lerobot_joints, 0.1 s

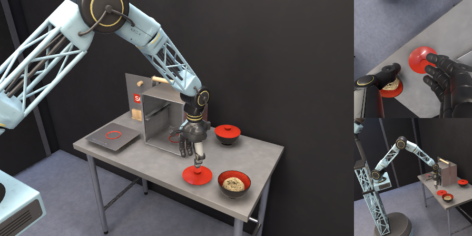R joints 29 46 9 95 -7 39 -67, 722 -265 895, 2 3 -100, 64 76 4, 56, tips 0 -41 176, 30 38 178, 0 38 178, -30 38 178. Torso joints 542. Base. Camera -96 -707 1561, 75 47 -46, 52 -85 -2
{"j1.pos": 29.0, "j2.pos": 45.8, "j3.pos": 9.0, "j4.pos": 95.4, "j5.pos": -7.0, "j6.pos": 38.9, "j7.pos": -67.2, "grip.pos": 36, "thumb_x.pos": 0.0, "thumb_y.pos": -40.6, "thumb_z.pos": 176.0, "index_x.pos": 30.3, "index_y.pos": 37.9, "index_z.pos": 178.1, "middle_x.pos": 0.0, "middle_y.pos": 38.2, "middle_z.pos": 178.5, "ring_x.pos": -30.3, "ring_y.pos": 37.9, "ring_z.pos": 178.2, "t1.pos": 542.2, "forward.pos": 0.0, "left.pos": 0.0, "turn_left.pos": 0.0}

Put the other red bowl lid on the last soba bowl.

{"j1.pos": 28.5, "j2.pos": 46.0, "j3.pos": 8.6, "j4.pos": 95.0, "j5.pos": -6.6, "j6.pos": 39.0, "j7.pos": -65.9, "grip.pos": 39, "thumb_x.pos": 0.0, "thumb_y.pos": -43.6, "thumb_z.pos": 176.0, "index_x.pos": 30.3, "index_y.pos": 41.9, "index_z.pos": 178.1, "middle_x.pos": 0.0, "middle_y.pos": 41.2, "middle_z.pos": 178.5, "ring_x.pos": -30.3, "ring_y.pos": 41.9, "ring_z.pos": 178.2, "t1.pos": 542.2, "forward.pos": -0.2, "left.pos": 0.0, "turn_left.pos": 0.0}
